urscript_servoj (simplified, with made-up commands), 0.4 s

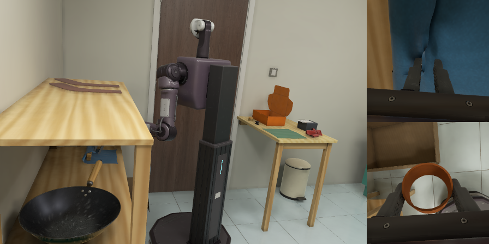R joints 49 30 -84 99 -64 -56 -6, 435 -71 781, 37 -3 -93, -49 -86 -17, 66. L joints -16 8 17 106 12 -77 -57, 392 446 782, 19 31 -93, -49 -79 -37, 18. Torso joints 765. Base. Camera -1060 1257 1409, 67 -70 -25, -70 -71 9
right: servoj([0.8601, 0.5272, -1.4708, 1.7287, -1.1192, -0.9802, -0.1030])
right: rq_move(101)
left: servoj([-0.2849, 0.1442, 0.3029, 1.8544, 0.2113, -1.3401, -0.9893])
left: rq_move(214)
set_torso([0.765])
set_base([0.000, 0.000, 0.0000])

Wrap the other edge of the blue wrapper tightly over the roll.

right: rq_move(108)
left: servoj([-0.2873, 0.0826, 0.3306, 1.8923, 0.1805, -1.4117, -1.0098])
left: rq_move(177)
set_base([0.000, 0.000, -0.0004])
